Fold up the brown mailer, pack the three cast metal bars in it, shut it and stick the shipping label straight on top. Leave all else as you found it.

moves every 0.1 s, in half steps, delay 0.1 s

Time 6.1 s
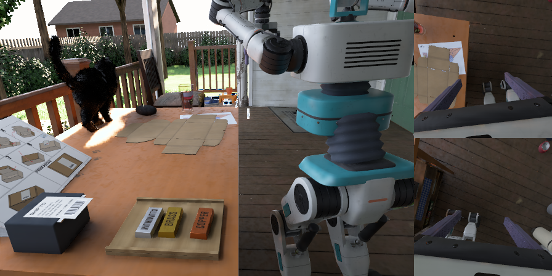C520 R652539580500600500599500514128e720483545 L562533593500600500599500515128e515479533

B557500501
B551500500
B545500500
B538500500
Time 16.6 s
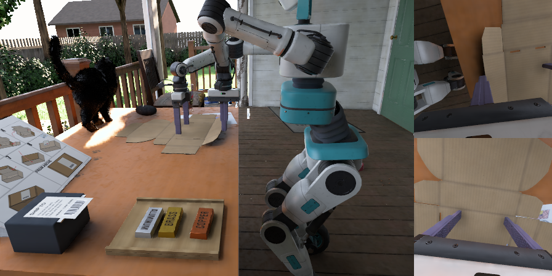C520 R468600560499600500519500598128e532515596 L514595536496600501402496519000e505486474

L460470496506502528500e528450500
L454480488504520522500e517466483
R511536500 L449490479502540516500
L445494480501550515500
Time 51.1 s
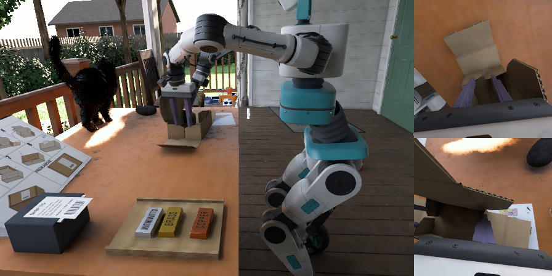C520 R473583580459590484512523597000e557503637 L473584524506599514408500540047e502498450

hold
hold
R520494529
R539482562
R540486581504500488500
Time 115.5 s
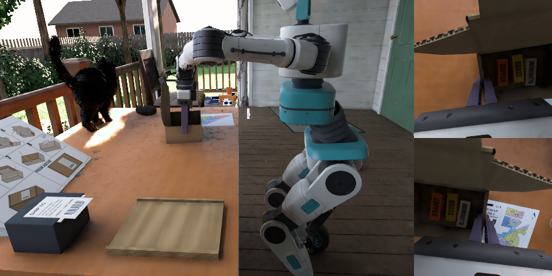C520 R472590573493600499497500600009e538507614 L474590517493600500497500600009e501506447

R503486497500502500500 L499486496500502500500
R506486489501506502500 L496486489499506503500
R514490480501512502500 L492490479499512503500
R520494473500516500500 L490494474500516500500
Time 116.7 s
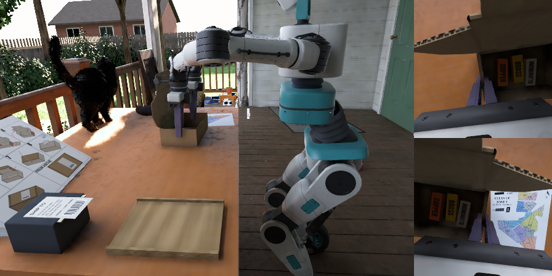C520 R480589561493600501520500598009e538504611 L469589506494600502520500598009e503506438

R500502500 L502502499
R500500500500500500500 L502500499500500500500
hold
L500502500
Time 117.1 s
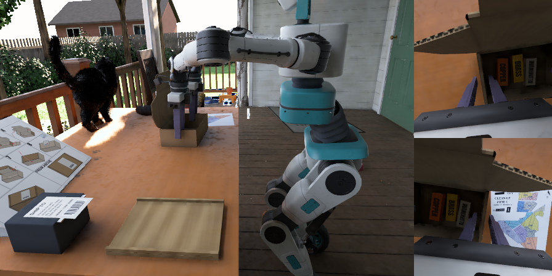C520 R480590561493600501520500598034e537504611 L469590506494600501520500598034e503506438

hold
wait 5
L502500499
hold
hold
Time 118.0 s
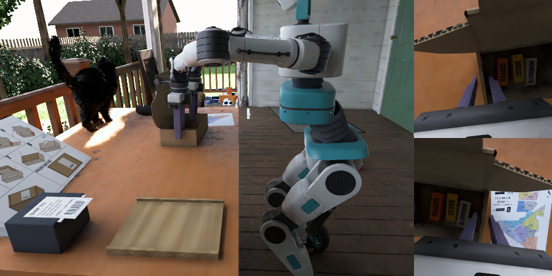C520 R481590561493600501520500598034e537504611 L470590506494600501520500598034e503506438

hold
R500474500 L500460500
R500450500 L499420496503500501466
R501442502e509466501 L497410482509500501500
R502444506 L495422465515502499500
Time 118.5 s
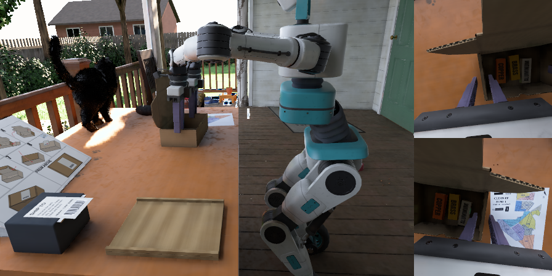C520 R480584561493600501520500598034e538501612 L469581505493600502520499598034e505503436

R505448513 L485440446525504497500
R507452523500502500506 L474456433533504496500
R508458533495508498500 L451472444535502495500e539522434
R509466541491516493500 L428480463535502497500e518518469
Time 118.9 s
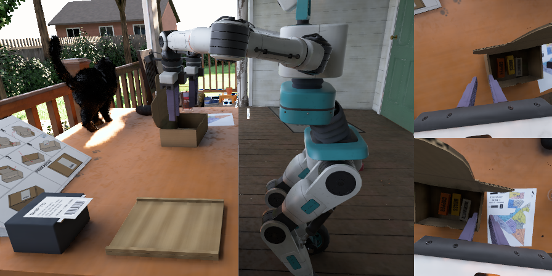C520 R481572564493600501521500598034e541495614 L466567494494598521522481596031e514503419

R509470546483528489500 L414484482535504497500
R502464540478540487500 L417490489533504498500
R492456524475544486500 L449496496520502501500
R486452508475544484500 L483498500
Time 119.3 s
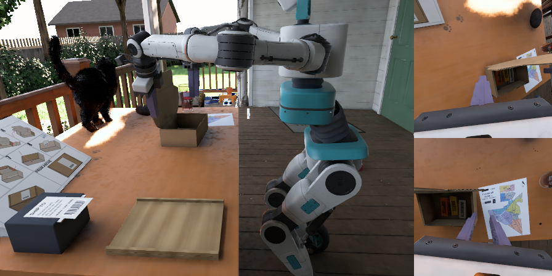C520 R483564573499599490541510591040e546494622 L449563488498589546523455586000e514508417

R480450497475544484500
R475452490475544486500 L500500500
R473452487475544486500
R475452486475542486500
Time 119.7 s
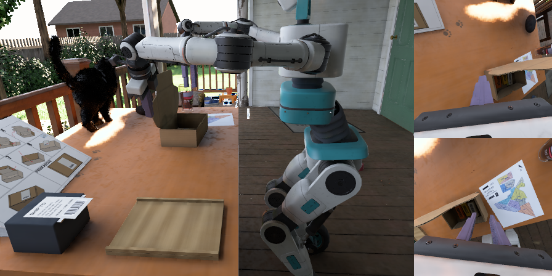C520 R478553573504595470571519568040e545495622 L447563488497587549524453585000e514509417

R475452486475542486500
R476452488475544486500
R474452489475544486500
R474452489475544486500e506492504
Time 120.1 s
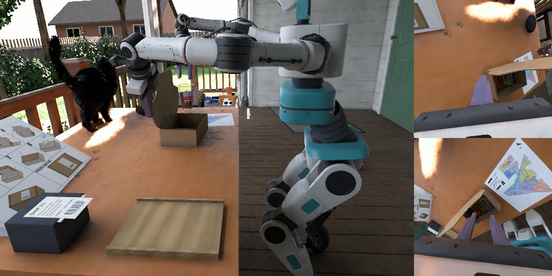C520 R473542570501587452591519537040e544495620 L447563488497587548524454585000e514509417

R473452487475544486500
R473452487475544486500
R473452487473544487500
R476454488476540488500
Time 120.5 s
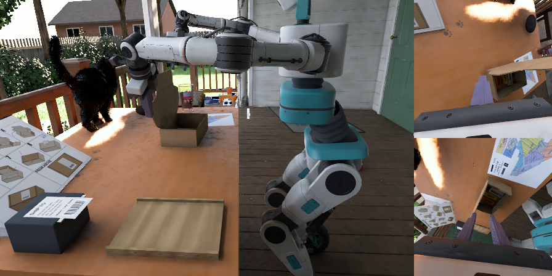C520 R467532567492577437599511501040e546494621 L447563488497587548524454585000e514509417

R486472492486526492500
R497492497495508498500
R498500501
hold
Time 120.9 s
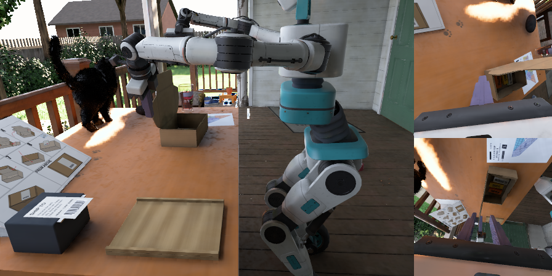C520 R464525565483571431598504480040e548494624 L447563488497587548524454585000e514509417

hold
R494518483
R487534466499500498500
R485542461
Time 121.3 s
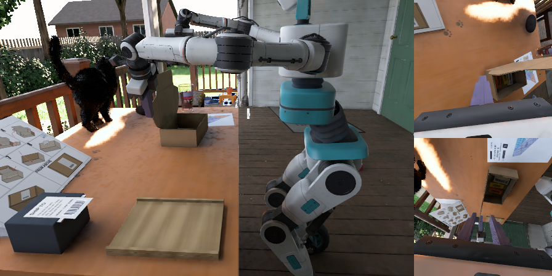C520 R463527564483570431598504481040e547495623 L447563488497587548524454585000e514509417

R483540462501500497500
R484538463
R484536465499500498460
R491524478
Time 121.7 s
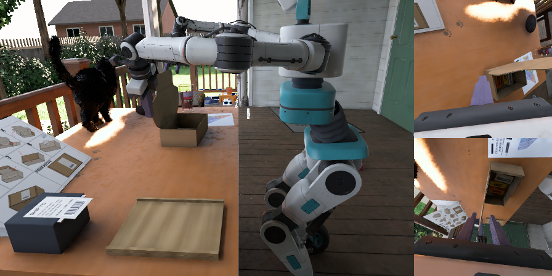C520 R460535555485571431598502481040e543498619 L447563488497588548524454585000e514509417

hold
R500498500500500500500
hold
hold
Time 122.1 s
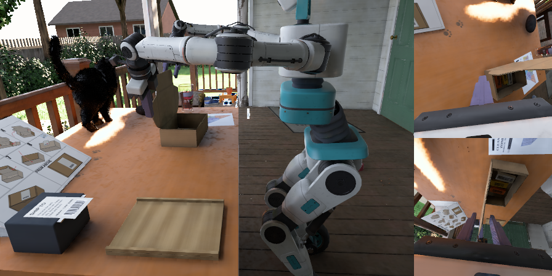C520 R459538553485571431598501481040e541500617 L447563488497587548524454585000e514509417

hold
hold
hold
hold
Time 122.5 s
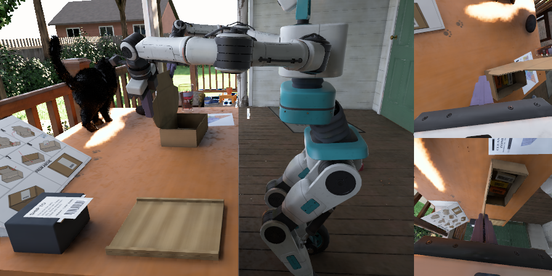C520 R459538553486571431598501481002e541500617 L447563488497587548524454585000e514509417

R502502499501500502500
R510502498505500518500
R518504497507498536500e552484568
R524506495511498545500e562486573
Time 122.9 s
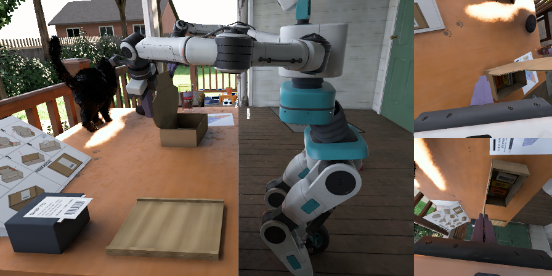C520 R459538552481570432598507480002e544499621 L447563488497587548524454585000e514509417

R528510496511498551500e569494572
R532512494513500555500
R528514496512500553500
R523514498511498545500
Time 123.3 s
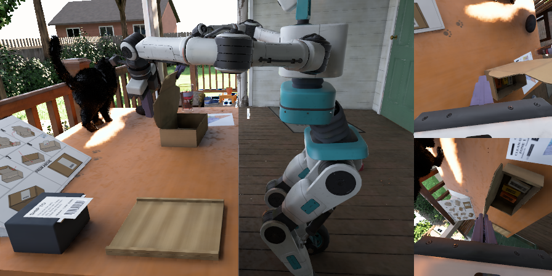C520 R466539551455563437588545482002e558496636 L447563488497587548524454585000e514509417

R517514500509498541500
R513514499510498537500
R510512498506498528500e512490504
R509512496505498519500e504536516
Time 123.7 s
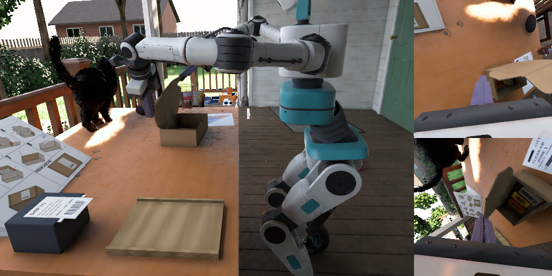C520 R470541550436549441568572486002e567490640 L447563488497587548524454585000e514509417

R507512497505498519500e506564526
R504512499503498520500
R499510498503498520500
R499510498503496520500
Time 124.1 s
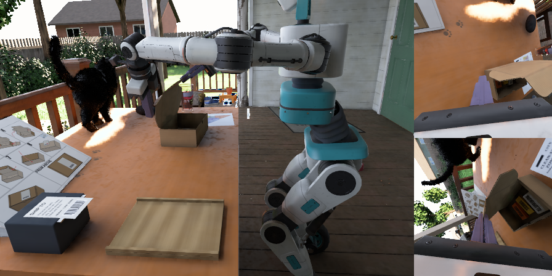C520 R472543550428540443555583488002e568503645 L447563488497587548524454585000e514509417

R499510498504496522500
R497510499505496524500
R497510499506496526500
R497510497506496526500e513578499
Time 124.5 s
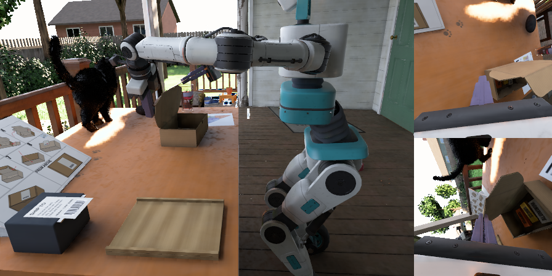C520 R472544550423529444540591491002e570518648 L447563488497587548524454585000e514509417

R496510495506496526500e519600493
R496508495506496526500e528620483
R494508502506502528500e532632466
R493508503507502529500e537624456
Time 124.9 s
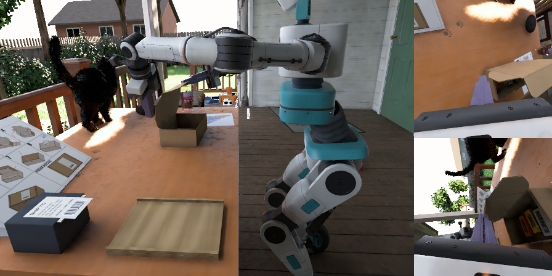C520 R472546549419515443521598496002e574539646 L447563488497587548524454585000e514509417

R491508504508502531500e536608450
R489510504507502534500e534592448
R486512503509502541500e532584443
R484514504510502548500 L500500500
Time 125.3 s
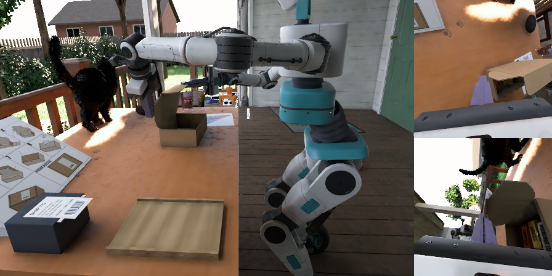C520 R471548550418498443497600500002e583563636 L447563488497587548524454585000e514509417

R486514503510502550500
R489512504511502545500
R493506503506504528500
R496500501503504507538
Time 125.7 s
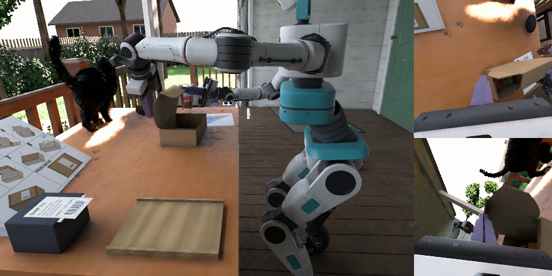C520 R468551550423472442461592507002e586574626 L447563488497587548524454585000e514509417

hold
hold
hold
hold
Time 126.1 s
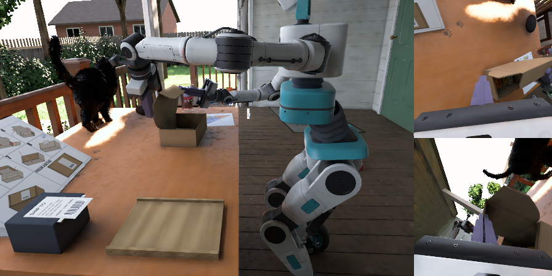C520 R468551550424471442459591508002e585575626 L447563488497587548524454585000e514509417

hold
hold
hold
R500504500500500500500
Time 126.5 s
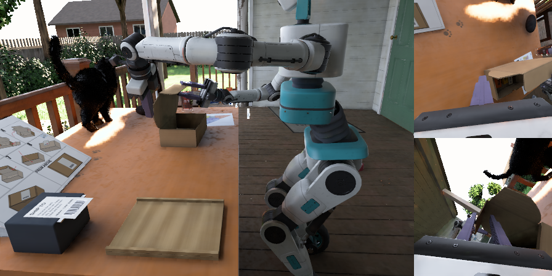C520 R468551551424470443458591508040e585575625 L447563488497587548524454585000e514508417

R500504500
R502502506499500496500
R514496531495500481500
R524490557493500464500
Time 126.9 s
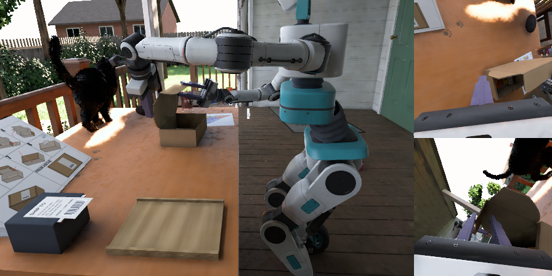C520 R469551552423472443461592507040e586575626 L447563488497587548524454585000e514509417

R532486567492500458500
R532484567492500456500e539418579
R533484564490500457500e535404574
R534484560491498459500e531388569
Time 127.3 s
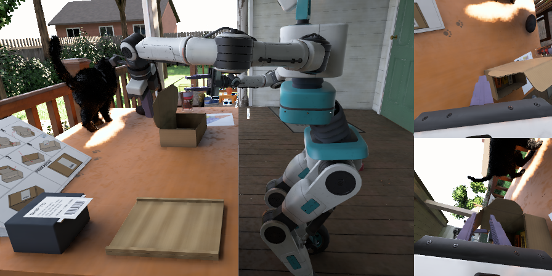C520 R475548566417495444492600501040e594561641 L447563488497587548524454585000e514509417

R519490538494500474500e521430539
R504498511e508490505
Re503522490
Re505532485
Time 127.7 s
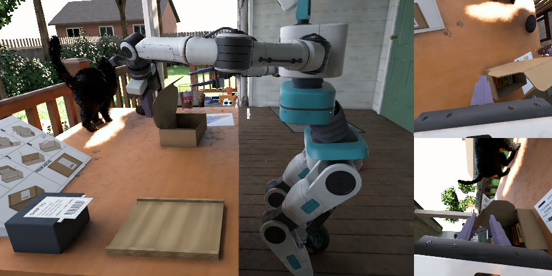C520 R479546573417506444509600498040e598547650 L447563488497587548524454585000e514509417

Re505538481
Re506544476
R501504508507496497460e502522489
R507514523520486490500e499484509
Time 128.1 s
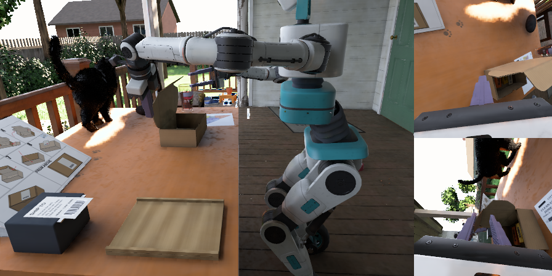C520 R479547573418507444509600499040e599555646 L447563488497587548524454585000e514509417

R510518532529478487500e493464520
R512520536537474484500
R510526543544470481500
R502532544548466479500
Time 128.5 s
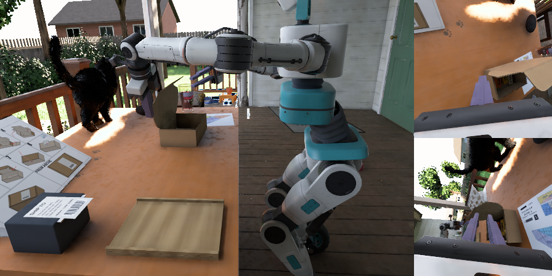C520 R481551581430530435517595526015e598550649 L447563488497587548524454585000e514509417

R484536536549464477500
R464536523551466476500
R450532509551466476500
R445528497551466476500
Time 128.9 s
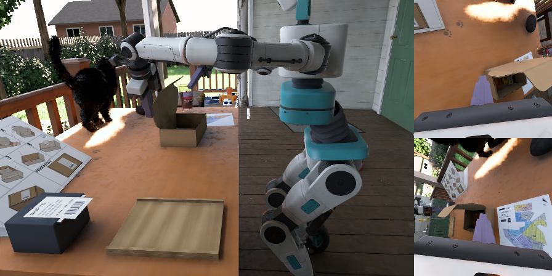C520 R475558587455564437518575563000e578543646 L447563488497588548524454585000e514509417

R441524493553468477500
R453518495545474483500
R478508498522488491500
hold
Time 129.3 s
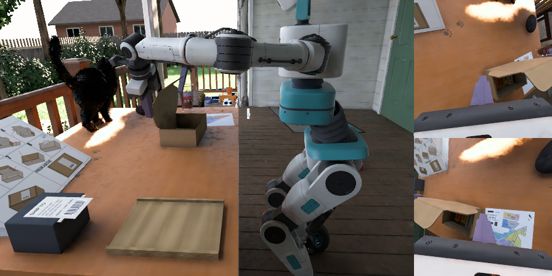C520 R465562586479587455510548587000e550529630 L447563488497588548524454585000e514509417

R499502503503502501500
hold
R499502498
hold
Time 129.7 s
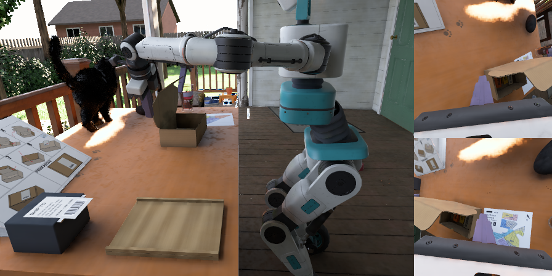C520 R465562586479587456510546588000e549528629 L447563488497587548524454585000e514509417

R497500493 L501500508
R489500472 L503500525
R489500459 L505500535
R497500465500498500500 L509500529500496500500
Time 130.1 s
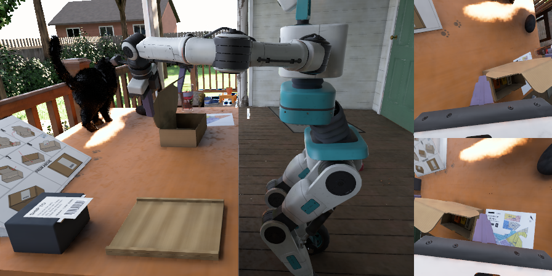C520 R463563582479587456510546588000e548528628 L447563492497588548524454585000e513509418

R510500475 L518500519
R523500476 L530500512
R530502471 L538502515
R530502467498498501500 L539502519500500500500
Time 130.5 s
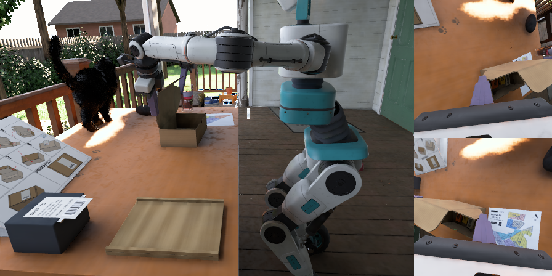C520 R467563578479588458510545589000e548529628 L452563494495588547522455587000e514508417

R525502460502498499500 L538502526497500499500
R523506459506500498500 L537506529496500500500
R518508459506500498500 L533508530494500500500e498486505
R516508457507500497500 L528508534492500501500
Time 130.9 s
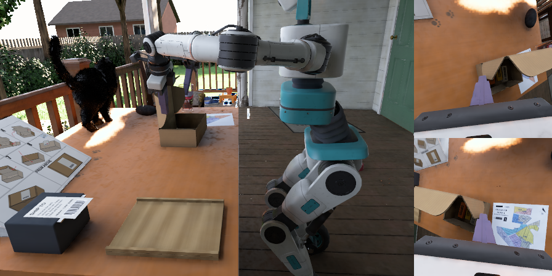C520 R473563571479590461511542590000e549530629 L460563498495590544521458588000e516508415

R509506456507500497500 L523504538492500501500
R498502456506500498500 L514500542
R487500460 L504498544498500501500
R480498465 L494498541498500501500
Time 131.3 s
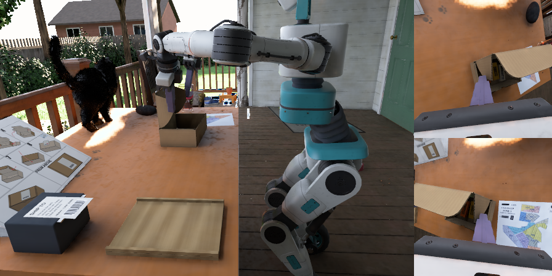C520 R473563562481592465511537592000e546529625 L464564507494592540522462590000e513505419

R482498475 L493498531
R491500487 L495500515
R497500510503500501500 L494500490498500501500
R503500542508502499500 L486498458494498502500
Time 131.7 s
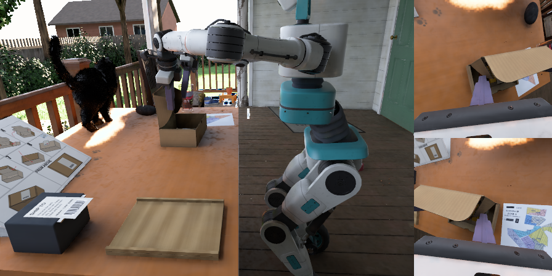C520 R471563557481592465511537592000e542527620 L463563512494592539522464591000e510504424

R494498562512502498500 L470498445490498502500
R474496561510502498500 L453498456490498502500
R460496541508502499500 L447498480490498502500
R455498511506500498500 L453498505e480486542
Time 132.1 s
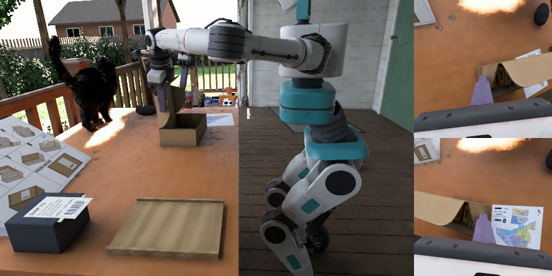C520 R467562570481594473513530594000e543524622 L455563502492594532521470593000e511503423

R462498489504500500500 L471498524496500501500e482488541
R480498476 L490498530
R493498471 L505500530
R497500469 L509500529
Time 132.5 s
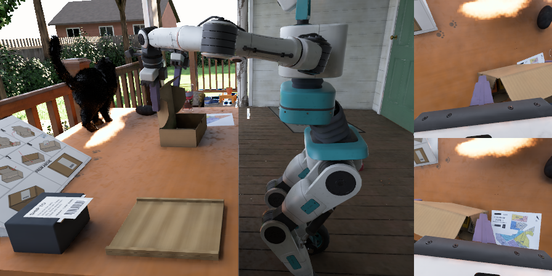C520 R461562567482595475513527595000e538521615 L450563507492595529521473594000e507502431

R506502472500500500500 L518502523
R525506475 L533506513
R541512473 L549512509
R547522471 L557522508
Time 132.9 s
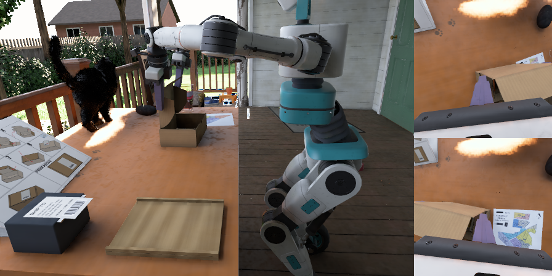C520 R464562564481596477515526596000e538521614 L454563508490595528520474595000e507501431

R545532472 L555530509
R540540472 L550538508
R535546474 L545546511
R529548474 L537550512
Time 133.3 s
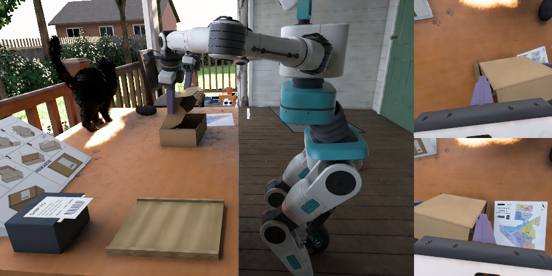C520 R474567562480595478515525596000e542526621 L464567506489595528520474595000e510502424

R520546475 L531548514e502512493
R517544476e510534503 L525544514
R512540476 L520540514
R508536477 L514534514
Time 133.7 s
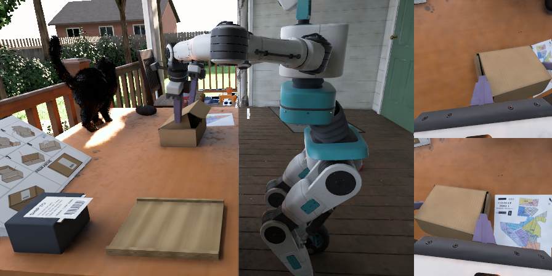C520 R479576562481596478515525596000e545531624 L470576506491596528520475595000e512505421

R505526479 L510526515
hold
hold
hold
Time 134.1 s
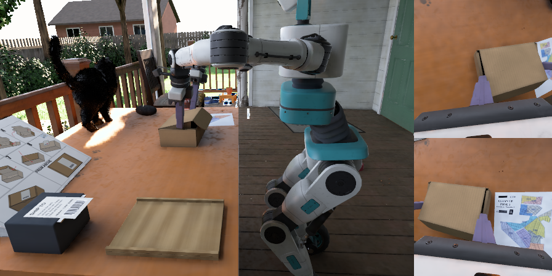C520 R480580561481596478515525596000e547534625 L471580505491596528520475595000e512507421

hold
R502500499 L499500496
R500494517 L500494478
R475470529494498500500 L519472467505502509500
R446444527494498500500 L547448467506502517500
